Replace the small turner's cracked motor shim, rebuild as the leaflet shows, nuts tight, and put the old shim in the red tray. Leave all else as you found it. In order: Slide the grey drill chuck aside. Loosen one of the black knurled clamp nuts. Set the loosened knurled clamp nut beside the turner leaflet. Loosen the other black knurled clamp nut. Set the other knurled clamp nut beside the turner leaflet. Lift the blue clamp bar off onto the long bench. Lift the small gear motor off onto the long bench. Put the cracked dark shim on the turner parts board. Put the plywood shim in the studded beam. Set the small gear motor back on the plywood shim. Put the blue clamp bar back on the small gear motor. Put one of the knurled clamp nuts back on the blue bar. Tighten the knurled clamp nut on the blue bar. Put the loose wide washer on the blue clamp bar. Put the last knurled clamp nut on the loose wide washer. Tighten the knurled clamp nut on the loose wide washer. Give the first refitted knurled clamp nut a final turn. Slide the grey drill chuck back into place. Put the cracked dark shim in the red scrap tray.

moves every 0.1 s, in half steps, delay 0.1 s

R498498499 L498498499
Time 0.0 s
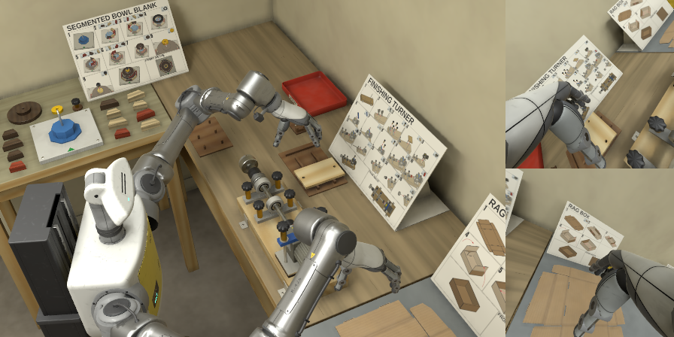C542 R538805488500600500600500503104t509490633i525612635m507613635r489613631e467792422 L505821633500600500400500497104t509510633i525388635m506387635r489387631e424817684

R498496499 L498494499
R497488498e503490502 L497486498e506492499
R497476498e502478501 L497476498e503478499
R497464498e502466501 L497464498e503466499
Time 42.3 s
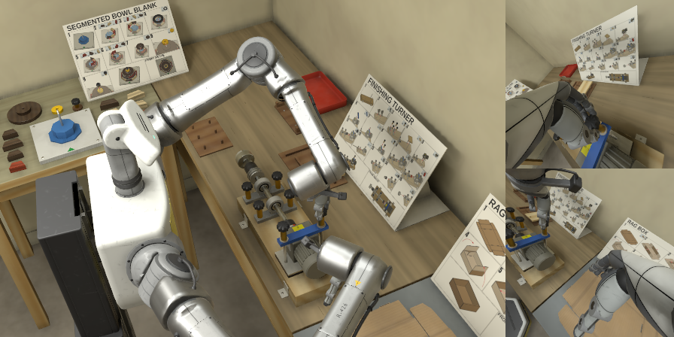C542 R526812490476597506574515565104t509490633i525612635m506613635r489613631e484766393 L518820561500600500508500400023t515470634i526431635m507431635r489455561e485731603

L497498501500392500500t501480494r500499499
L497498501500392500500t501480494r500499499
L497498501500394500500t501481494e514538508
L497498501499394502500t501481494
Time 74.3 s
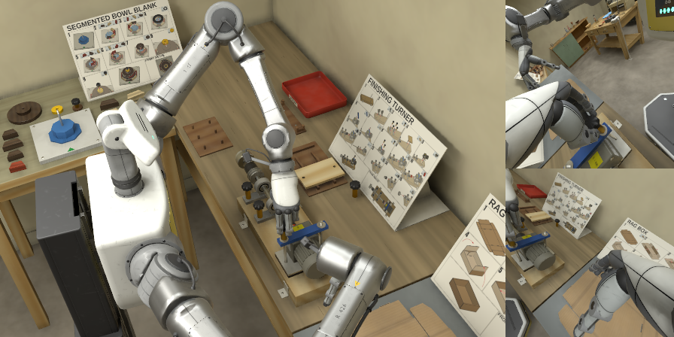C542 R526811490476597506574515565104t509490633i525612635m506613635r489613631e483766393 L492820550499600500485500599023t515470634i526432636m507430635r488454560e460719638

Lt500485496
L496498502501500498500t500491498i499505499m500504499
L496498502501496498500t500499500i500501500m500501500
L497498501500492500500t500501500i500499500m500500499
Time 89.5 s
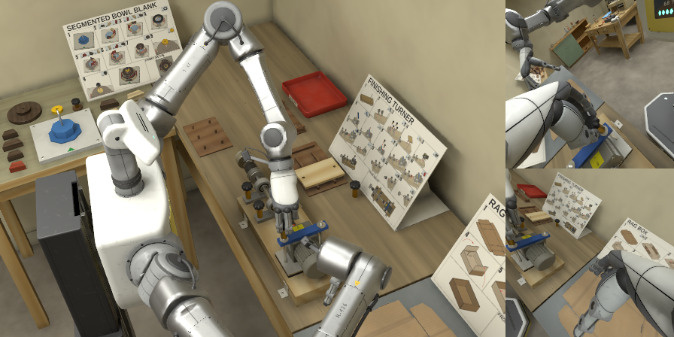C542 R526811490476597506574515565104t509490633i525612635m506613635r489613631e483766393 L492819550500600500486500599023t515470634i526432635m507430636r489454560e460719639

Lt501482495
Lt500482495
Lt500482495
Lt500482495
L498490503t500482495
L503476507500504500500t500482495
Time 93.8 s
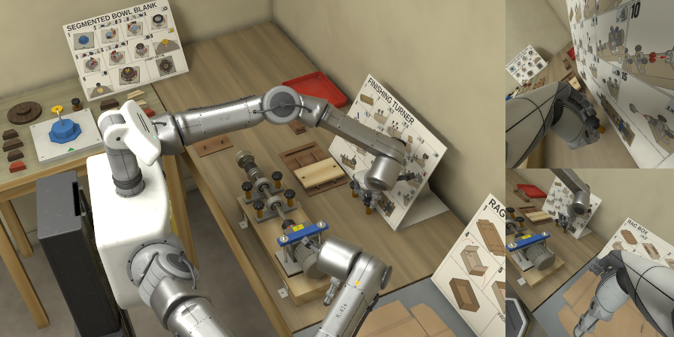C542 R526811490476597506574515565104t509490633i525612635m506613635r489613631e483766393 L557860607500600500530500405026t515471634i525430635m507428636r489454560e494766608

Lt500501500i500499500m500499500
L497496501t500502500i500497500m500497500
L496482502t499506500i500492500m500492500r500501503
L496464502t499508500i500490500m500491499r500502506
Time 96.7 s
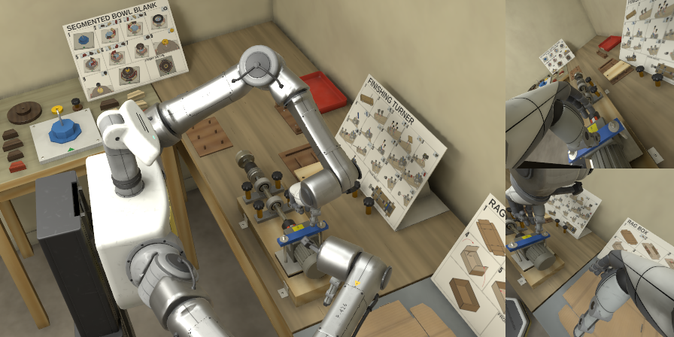C542 R526811490476597506574515565104t509490633i525612635m506613635r489613631e484766393 L506826557499600503539503408037t514476634i526422635m507423635r489456572e486730594

L488542493
L496538500
L496524500
hold
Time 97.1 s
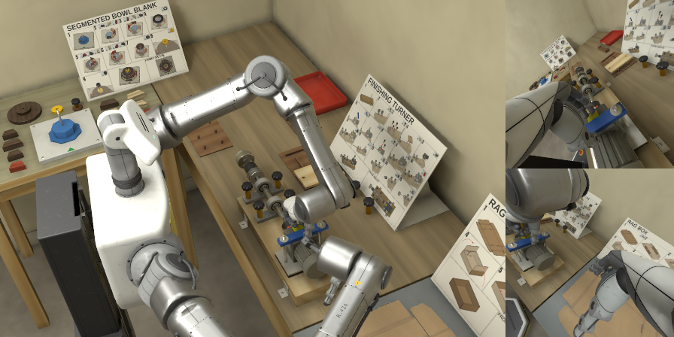C542 R526811490476597506574515565104t509490633i525612635m506613635r489613631e484766393 L505834556499600503539503408038t514476634i526422635m507423635r489456572e489735592

Li500501500
Lt500499500
Lt501496500i500505500m500504500
hold
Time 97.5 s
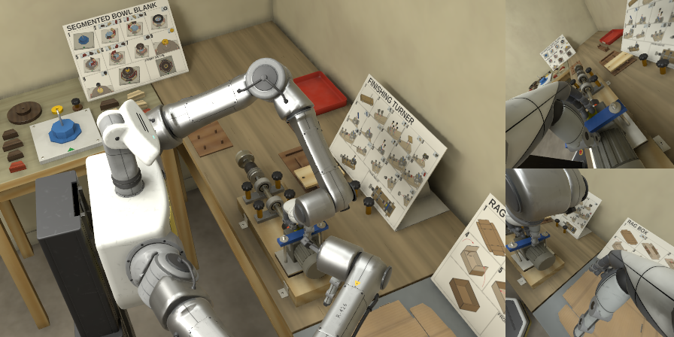C542 R526811490476597506574515565104t509490633i525612635m506613635r489613631e484766393 L504834556499600503539503408036t514475634i526422635m507424635r489456572e489735592

Lt501496500m500504500
Lt500497500i499505500m500504500
Lt500497500i499505500m500504500
Lt500502500i500506500m500504500
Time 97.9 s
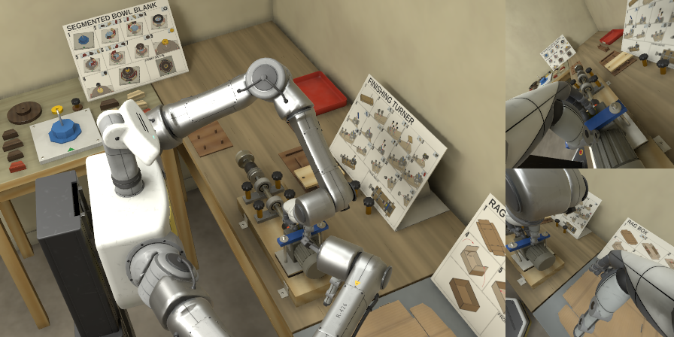C542 R526811490476597506574515565104t509490633i525612635m506613635r489613631e484766393 L504834556499600503539503408027t515471634i526426636m507429635r489456572e489735592

Li500507499m500504500
Li500507499m500504500
Li500506500m500504500
Li500505500m500499500
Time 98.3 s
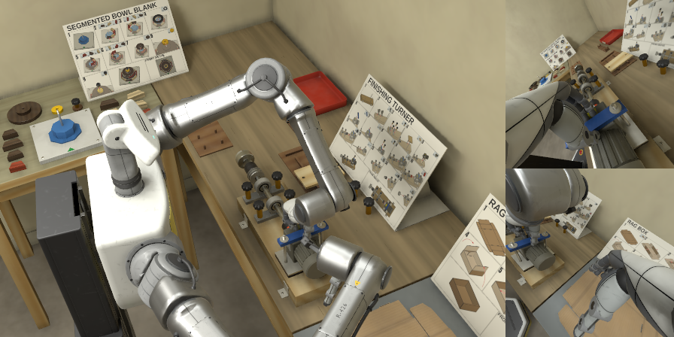C542 R526811490476597506574515565104t509490633i525612635m506613635r489613631e484766393 L504834556499600503539503408024t515473634i526433635m507434635r489456572e489735592

Li500505500
L499502502i499506499
Lt500497500i499502499m500501500
Lt501489498i499505498m500505498r500500498
Lt502482496i498509497m500508497r500500497
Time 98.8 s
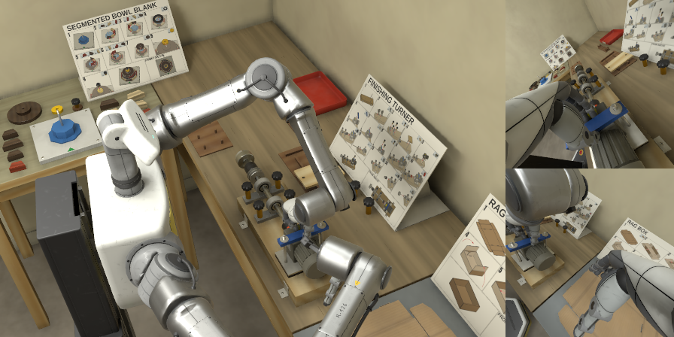C542 R526811490476597506574515565104t509490633i525612635m507613635r489613631e484766393 L504834556499600503539503408023t515473634i526435636m507433635r489456572e489735592

Lt501481495i498511497m500508497r500500497
Lt501481495i498513496m499509497r500500497
Lt501481495m499509497r500500497
Lt501481495r500500497
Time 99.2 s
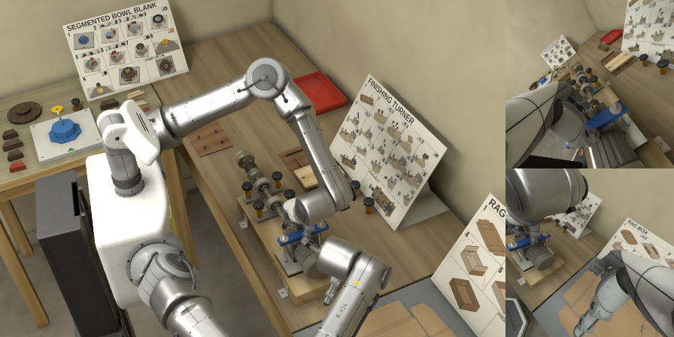C542 R526811490476597506574515565104t509490633i525612635m506613635r489613631e484766393 L504834556499600503539503408019t515470634i526436636m506435635r489456567e489735592

Lt501481494r500500497
Lt501481494r500499497
L497490501t501481494r500499497
L497476501t501481494r500499497
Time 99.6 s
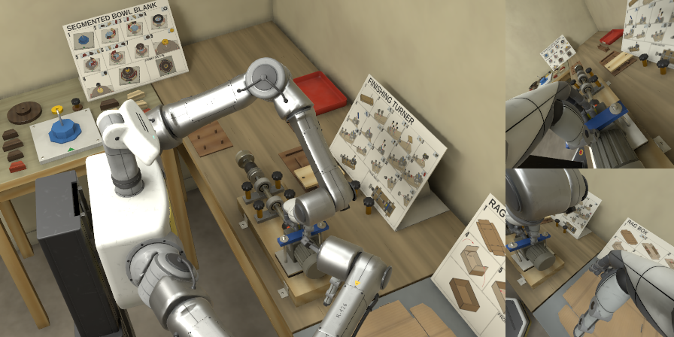C542 R526812490476597506574515565104t509490633i525612635m506613635r489613631e484766393 L504833556499600503539503408019t515470634i526436636m506435635r489455563e489734592

L497464501t501481494
L497458501t501481495r500499498
L499454502t501481495
L504450505t501481495r500499499
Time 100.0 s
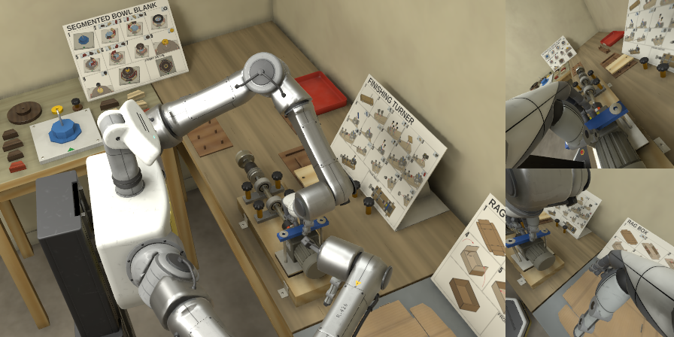C542 R526811490476597506574515565104t509490633i525612635m506613635r489613631e484766393 L504825556499600503539503408019t515471634i526436636m506435635r489454560e486730594

L526460523t501480494i498511496
L549476542t501480494e496498518
L565492554t501480494e502510520
L569498556t501480494e505516519
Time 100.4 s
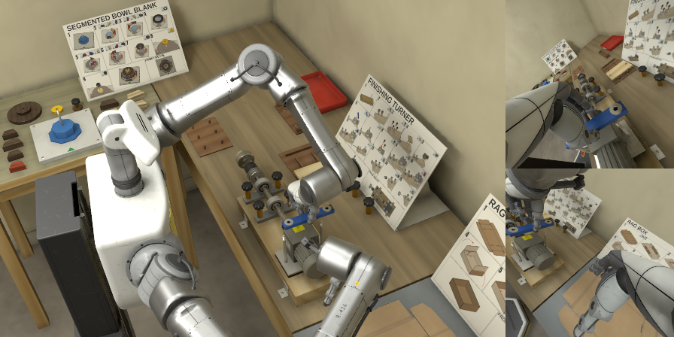C542 R526811490476597506574515565104t509490633i525612635m507613635r489613631e484766393 L514820563499600502539503408019t515471634i526436635m506436635r489454560e485728598

L569498556t501480494e507520516
L569498556t500480494e508522514
L567498555t500480494e510524511
L569502556t500480494e513528506
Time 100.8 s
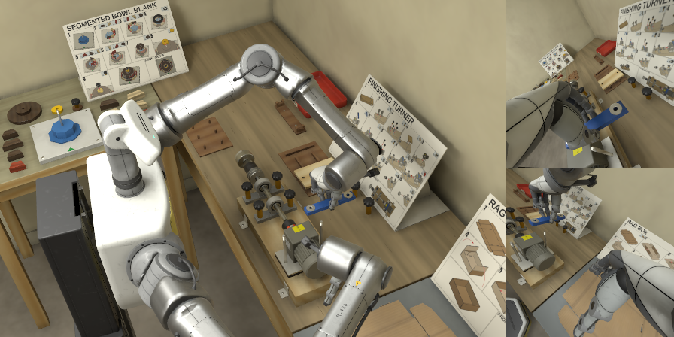C542 R526811490476597506574515565104t509490633i525612635m506613635r489613631e484766393 L529820574498600502539503408019t515471634i526436635m506435635r489454560e486732602

L566514552t500480494e516536500
L560532548t500480494e520546498
L542556535t500480494e522554495
L522576521t500480494
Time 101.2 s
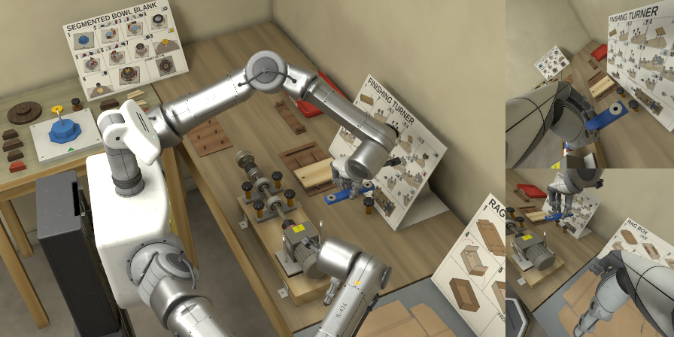C542 R526811490476597506574515565104t509490633i525612635m506613635r489613631e483766393 L541825583498600502539503408019t515471634i526436635m506435635r489454560e489740602

L506586509t500480494
L501588503t500480494
L497588501t500480494
L497588501t500480494
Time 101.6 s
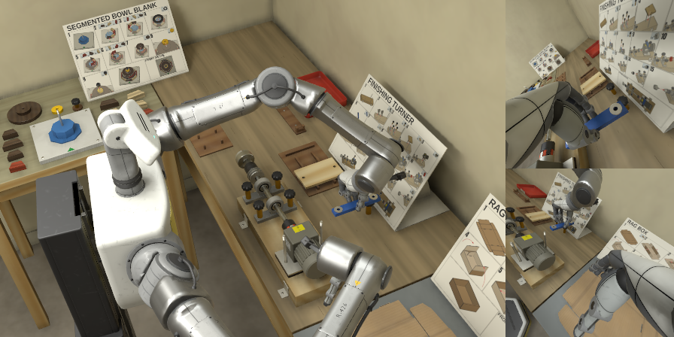C542 R526811490476597506574515565104t509490633i525612635m506613635r489613631e483766393 L543845584498600503539503408019t515471634i526436635m506435635r489454560e493752601

L497584501t500480494
L497576501t500480494
L496560500t500480494
L496544502t500480494
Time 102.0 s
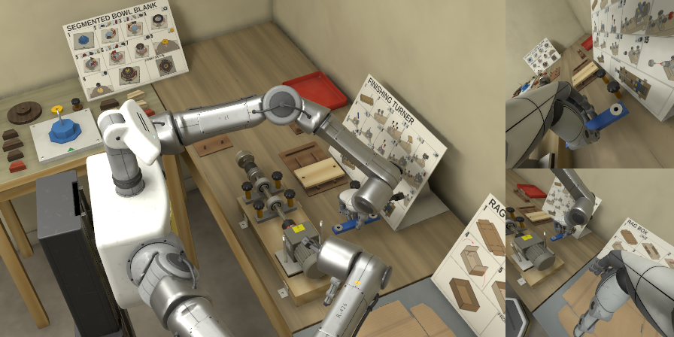C542 R526812490476597506574515565104t509490633i525612635m506613635r489613631e483766393 L543862584498600503539503408019t515471634i526436635m506435635r489454560e495764599

L496532502t499480494
L497528501t499480494
L497524501t499480494
L496522500t499480494
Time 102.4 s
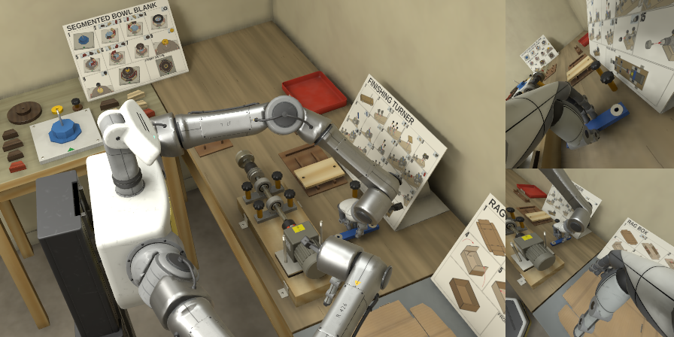C542 R526811490476597506574515565104t509490633i525612635m507613635r489613631e483766393 L543868584499600503539503408019t515471634i526436635m506435635r489454560e496769598

L497512501t499480494
Lt499480494
Lt499480494
Lt499480494i498510497
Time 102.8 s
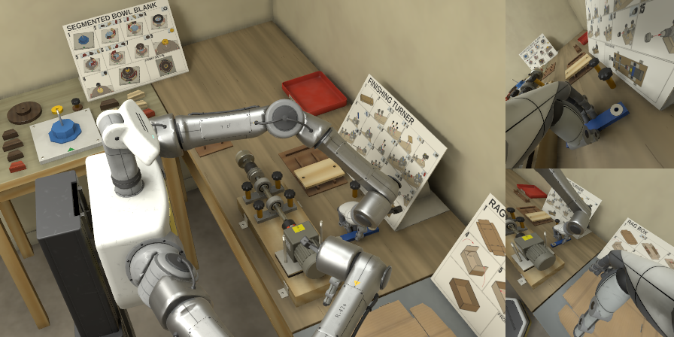C542 R526811490476597506574515565104t509490633i525612635m507613635r489613631e484766393 L543869584499600503539503408019t515471634i526436635m506435635r489454560e496770598

L499498502t499480494
Lt499480494
Lt499480494
Lt499480494
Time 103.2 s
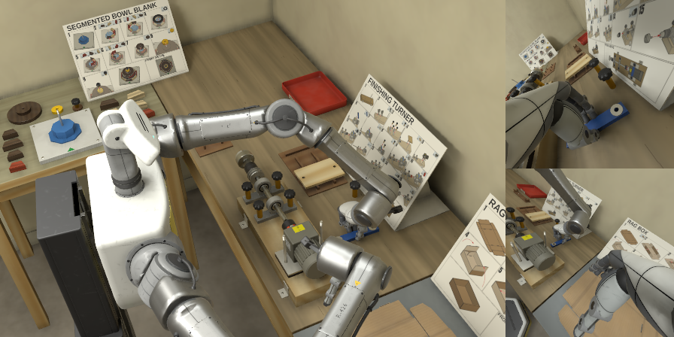C542 R526812490476597506574515565104t509490633i525612635m506613635r489613631e484766393 L543869584499600503539503408019t515471634i526436636m506435635r489454560e496770598

Lt499480494
L497498501t499480494
Lt498480494
Lt498480494
Lt498480494
Lt498480494
Lt498480494
Lt498480494
Lt498480494
Lt498482495i498509497
L497502501t499492498i499504499m500504499
L494508501t500501500i501500500m500499500
L494508501i500499500
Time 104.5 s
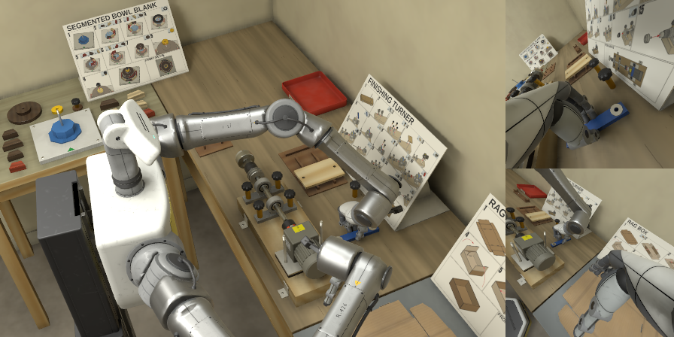C542 R526811490476597506574515565104t509490633i525612635m506613635r489613631e483766393 L543869584499600503539503408021t515472634i526436636m506435635r489454560e496770598

Lm500499500
Lt500501500i500499500m500499500
Lt500502500i500498500m500498500
L497490501t499506500i500493500m500493500r500501502
L497468501t499509500i500487499m500491500r500501505
